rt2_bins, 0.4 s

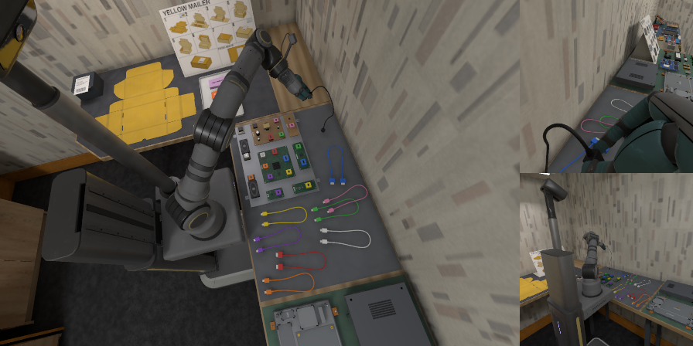R 507 267 285, 63 -1 -78, -2 -100 0, 4, tips 13 26 105, 13 48 106, 6 37 55. Base. Camera 307 -238 903, -2 41 -91, 97 -22 -12

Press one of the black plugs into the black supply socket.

0 100 153 98 129 111 128 255 128 128 128 128 128 128 128 128 128 128 128 128
